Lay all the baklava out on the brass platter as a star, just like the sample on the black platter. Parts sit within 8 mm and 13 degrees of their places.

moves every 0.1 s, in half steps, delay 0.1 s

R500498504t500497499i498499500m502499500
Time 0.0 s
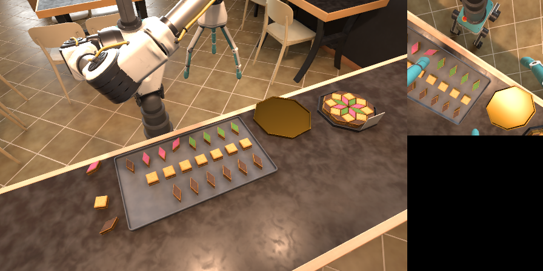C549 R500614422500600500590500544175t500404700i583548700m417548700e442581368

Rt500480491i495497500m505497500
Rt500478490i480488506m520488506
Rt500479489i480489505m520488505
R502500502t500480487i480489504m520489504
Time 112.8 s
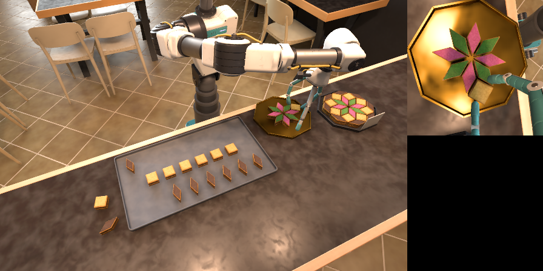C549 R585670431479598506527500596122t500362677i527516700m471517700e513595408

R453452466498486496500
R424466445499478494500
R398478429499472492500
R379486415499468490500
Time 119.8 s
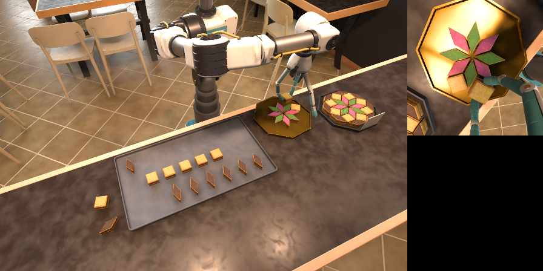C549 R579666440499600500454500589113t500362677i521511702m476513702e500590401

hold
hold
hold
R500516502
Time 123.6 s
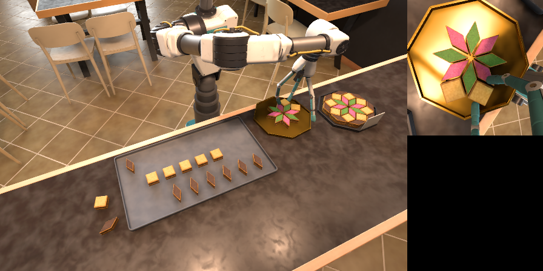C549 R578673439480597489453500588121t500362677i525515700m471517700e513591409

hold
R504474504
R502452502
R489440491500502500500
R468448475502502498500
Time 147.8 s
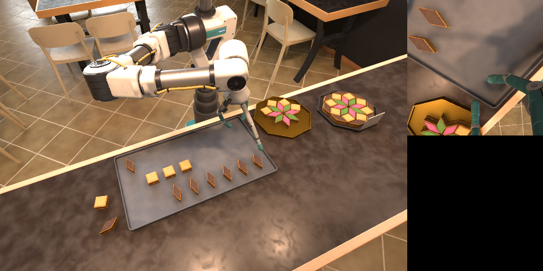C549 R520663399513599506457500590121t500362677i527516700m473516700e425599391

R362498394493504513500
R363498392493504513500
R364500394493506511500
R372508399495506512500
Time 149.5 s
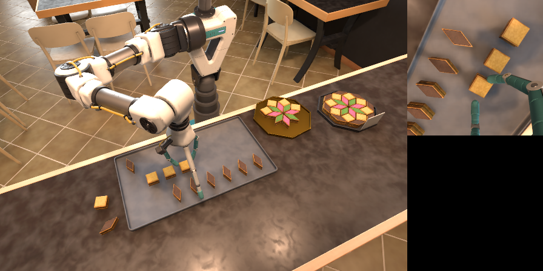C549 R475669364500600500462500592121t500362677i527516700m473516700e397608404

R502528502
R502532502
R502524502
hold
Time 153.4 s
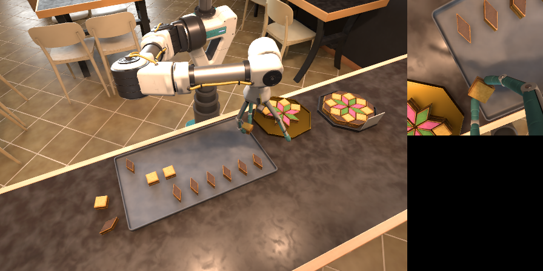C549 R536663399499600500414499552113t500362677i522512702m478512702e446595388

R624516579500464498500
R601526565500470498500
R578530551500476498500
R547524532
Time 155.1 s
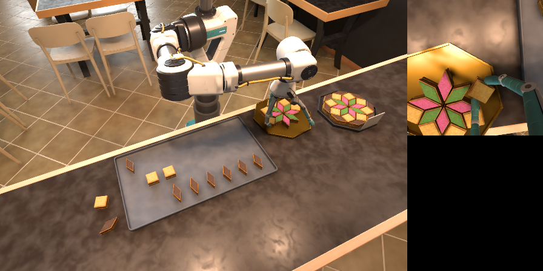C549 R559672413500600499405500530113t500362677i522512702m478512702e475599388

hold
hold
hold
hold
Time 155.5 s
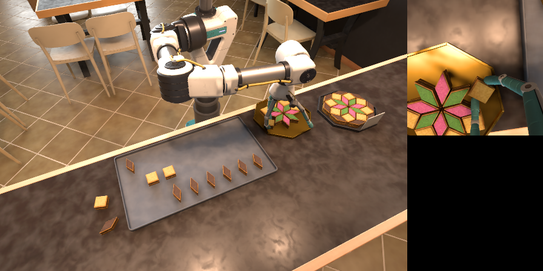C549 R559675413500600499405500530113t500362677i522512702m478512702e475600388

Ri503502500m497502500
hold
hold
Ri502501499m498501499
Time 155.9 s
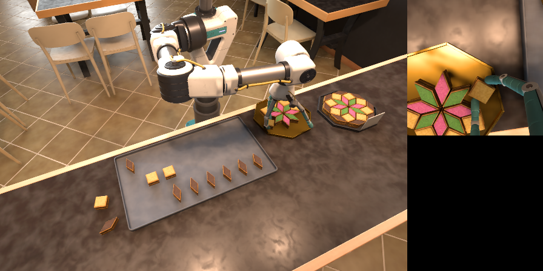C549 R559675413500600499405500530116t500362677i524513702m476514702e474600388

hold
Ri501501499
Ri501501499m498501499
Ri501501499
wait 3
R500496500510500495500
R500494498523500492500
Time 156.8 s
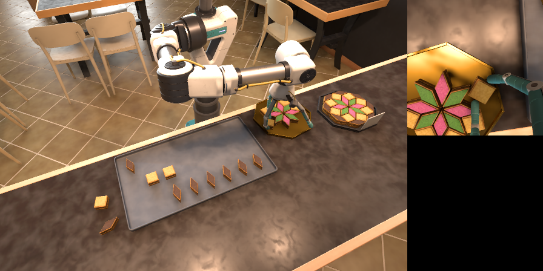C549 R559675413500600499405500530120t500362677i527515700m473516700e474600388

R501490492535500489500
R501490492539500489500
R504492502529500492500
R507494517516500495500
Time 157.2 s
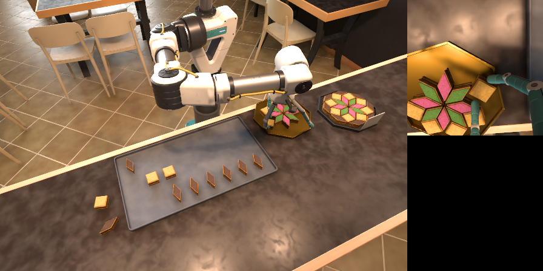C549 R559674413504599514405500530121t500362677i527515700m473516700e469606386

R508496525e502502500
R510496527
R506498521
R505498516
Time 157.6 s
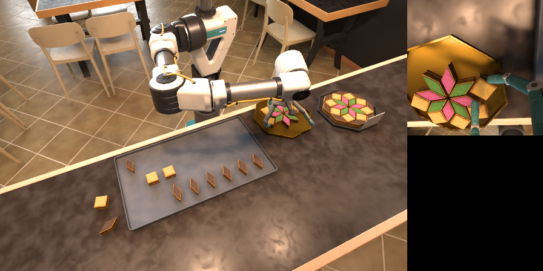C549 R560673416507597521405500530121t500362677i527515700m473516700e468608386

hold
hold
hold
hold
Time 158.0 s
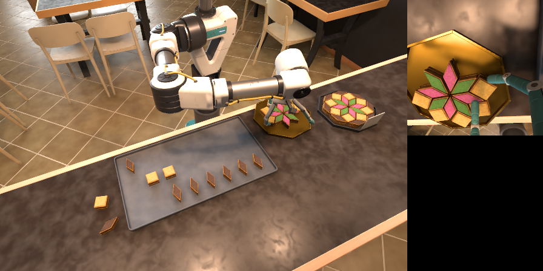C549 R561673418507597521405500530121t500362677i527515700m473516700e469607386

R500474500
R496452496
R483440487498496500500
R462448479498492502500
R433460462496486502500
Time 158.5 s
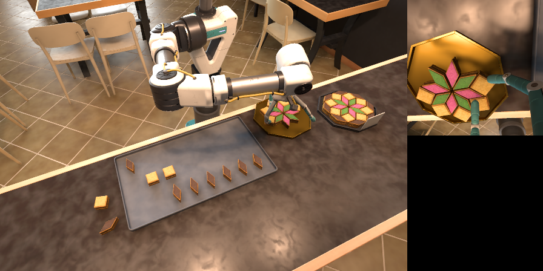C549 R560668417507598521404500530121t500362677i527515700m473516700e468605386

R408472450494482501500
R385482436492476501500
R370490429492472501500
R360496424492470503500e373506505
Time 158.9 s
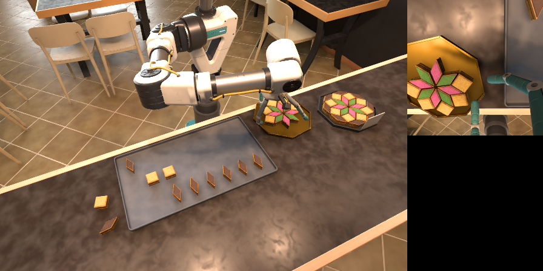C549 R548663410505598519402500521121t500362677i527515700m473516700e457603385

R356498422492470503500e368506513
R356498422490470503500e366506521
R356496422490470501500e369512527
R356496424490470501500e373514533
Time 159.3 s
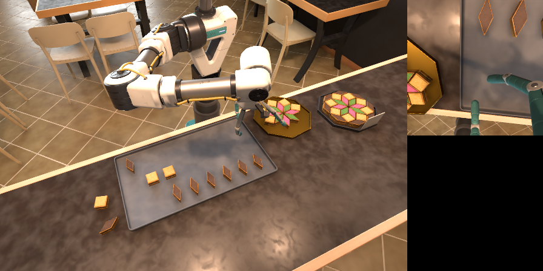C549 R525663397501599515400501505121t500362677i527515700m473516700e436604387

R356498422490470501500e376514540
R354498421490470501500
R354498421490470501500
R354496421490470499500
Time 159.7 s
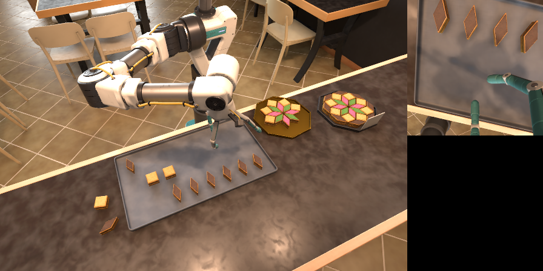C549 R502663384500600509401501489121t500362677i527515700m473516700e416606393

R356498424488470499500
R362508426490472499500
R375518433490474499500e415518559
R396530445492478499500
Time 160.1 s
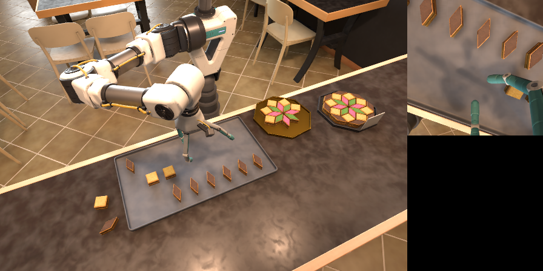C549 R479663371500600504404501473121t500362677i527515700m473516700e399610402

R421536459494482499500
R452528476
hold
R494504497
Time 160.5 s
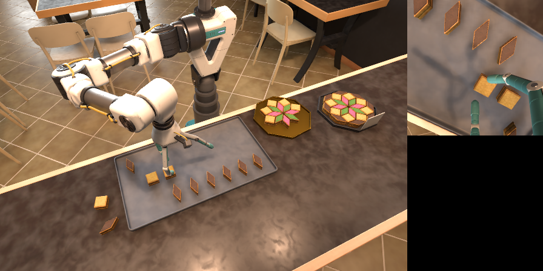C549 R464668363500600501407501462121t500362677i527515700m473516700e390612409

hold
hold
R500514504
R500528504498502502500
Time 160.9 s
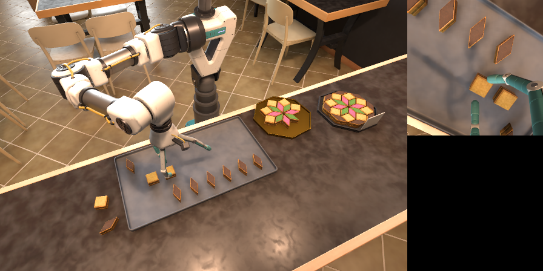C549 R463669362500600500408500462121t500362677i527515700m473516700e390613410

R500536504
R500530502
R502518502
hold
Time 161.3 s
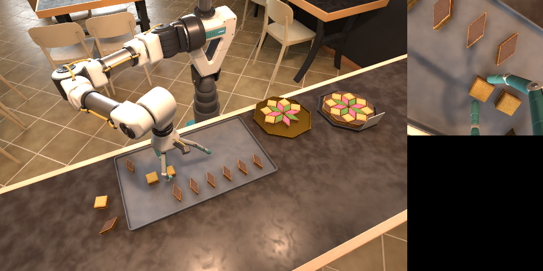C549 R463674362499600500407499463121t500362677i527515700m473516700e389614410

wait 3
Ri498499501m502499501
hold
hold
Ri498499501m502499501
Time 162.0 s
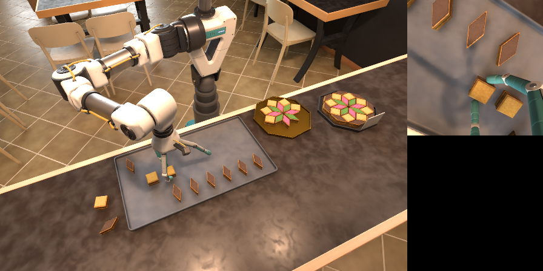C549 R463675362499600500407499463118t500362677i526515701m474515701e389614410

hold
Rm502499501
Ri498499500m503499500
Ri497499500m503498500
Rm504498500
Rm504498499
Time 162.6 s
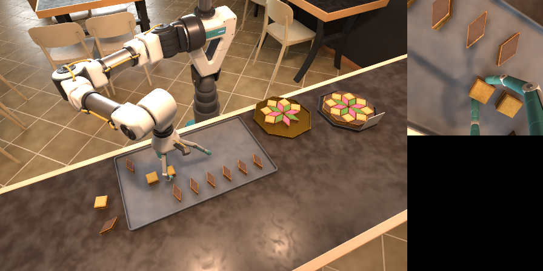C549 R463675362499600500407499463115t500362677i524513702m477513702e389614410

hold
Ri497499500
Rm503500500
hold
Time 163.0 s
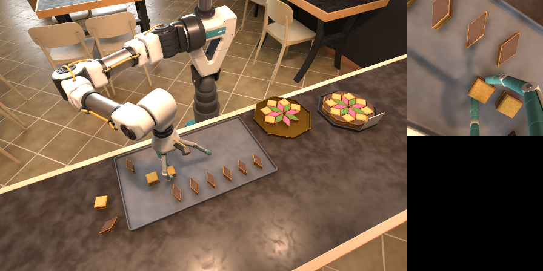C549 R463675362499600500407499463114t500362677i524513702m478512702e389614410

R500484502
R500462502
R511442507
R531434517500498500500
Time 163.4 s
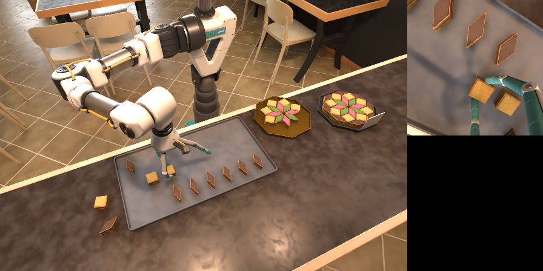C549 R463672362499600500407499463114t500362677i523513702m478512702e389614410

R562440529
R593452542500496500500
R620468554e571476450
R643480564500494500500e587474443
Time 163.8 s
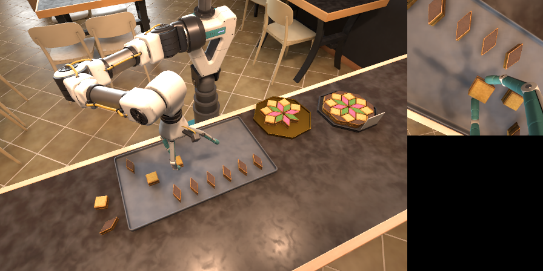C549 R472664366500600500408499461114t500362677i523513702m478512702e394611406

R657490572e599476440
R662494574500494500500e616476440
R664498574500494498500
R664496574500494498500
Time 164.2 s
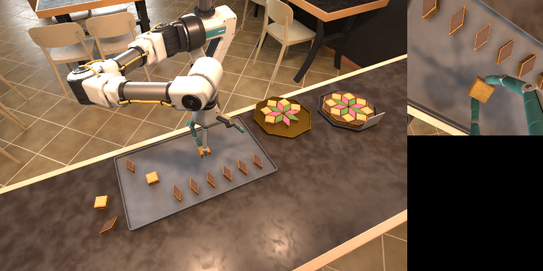C549 R497662376499600499409499459114t500362677i523513702m478512702e410607396

R664498576502494498500
R664498576502494498500
R664498574500494498500e653486473
R664498576500494498500e658484483
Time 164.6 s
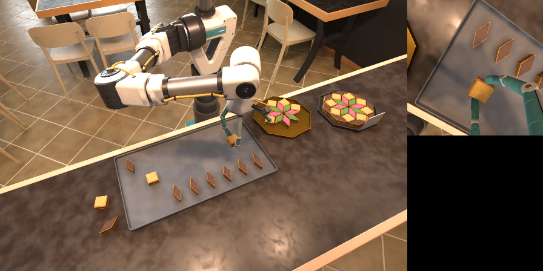C549 R523662387499600500410500456113t500362677i523513702m478512702e433604388

R664496576500494498500e659480495
R664496576500494498500
R658502572500494498500
R649510569
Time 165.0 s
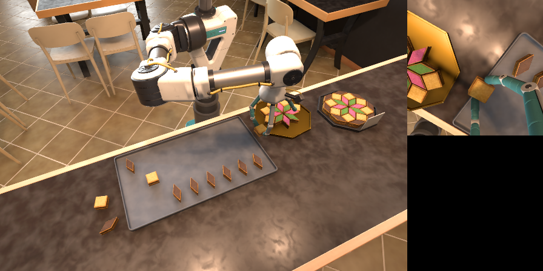C549 R549662398500600501412500453113t500362677i523513702m478512702e459601386

R627522559498496498500
R604530549498496498500
R571528534
R540518520
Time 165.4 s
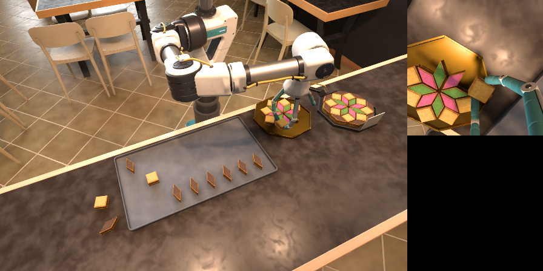C549 R569666407500600500413500451113t500362677i523513702m478512702e481601389

hold
hold
hold
R500516504500502500500
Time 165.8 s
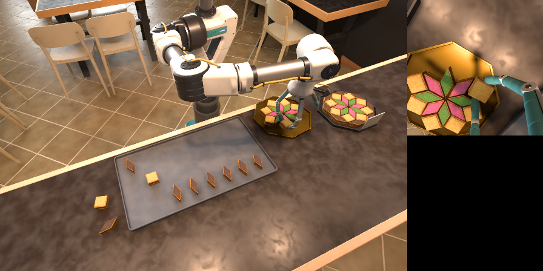C549 R572667408500600500413500450113t500362677i523513702m478512702e485602391

R500530504
R500538504500502500500
R500532502500502500500
R500524502
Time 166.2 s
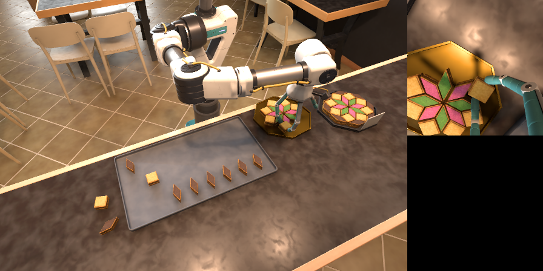C549 R572672408500600500413500451113t500362677i523513702m479512702e485604390

R500516502
hold
R500504504
hold
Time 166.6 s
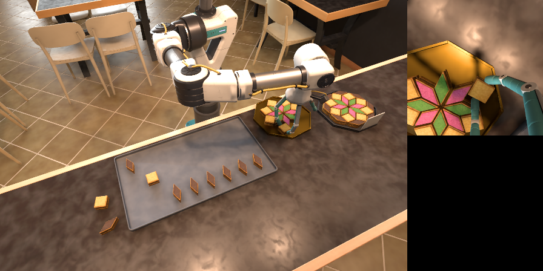C549 R572675408500600500412500452113t500362677i523513702m479512702e485606390

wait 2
R502498502i503502500m497502500
hold
Ri503502500
Ri502501499m498501499
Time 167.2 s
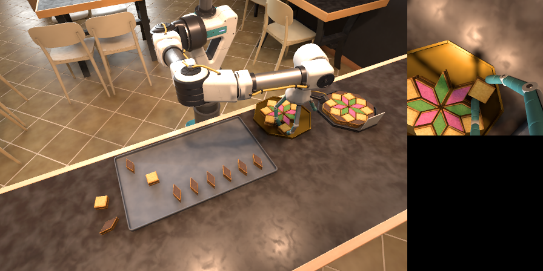C549 R572675408500600500412500452117t500362677i525514702m477514702e485606390

hold
Ri501501499m498501499
Ri501501499
Ri501501499m498501499
Ri501501499
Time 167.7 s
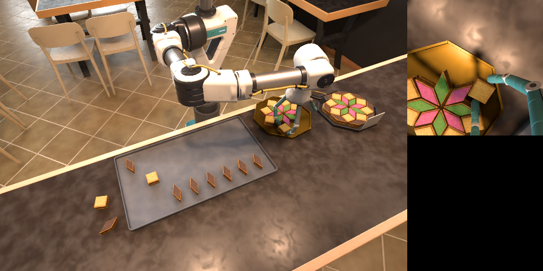C549 R572675408500600500412500452120t500362677i527516701m474515701e485606390

hold
hold
hold
R502496500510500505500
R504492498519500512500
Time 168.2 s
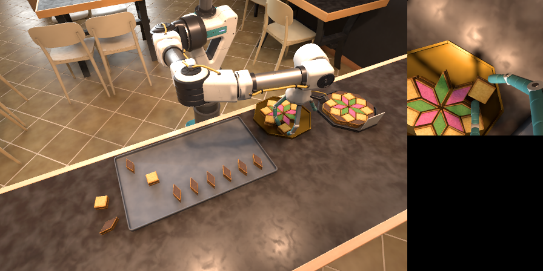C549 R572675408500600500412500452122t500362677i528517700m473516700e485606390

R508490497531500517500
R508488499535500519500
R503490506527500514500
R497494516
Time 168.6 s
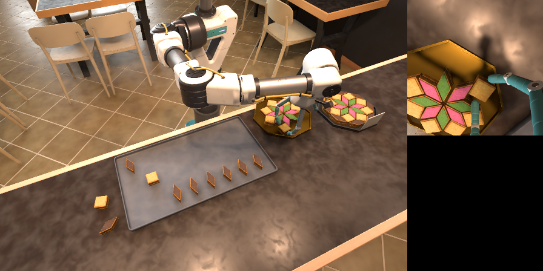C549 R572674408493599513412500452122t500362677i528517700m473516700e489609391

R492496521
R490496523
R490498519
Rm500500499
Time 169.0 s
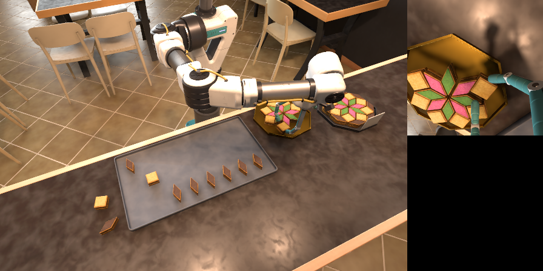C549 R571673411490597520412501452122t500362677i529517700m473516700e490610391

R497498510
hold
hold
hold
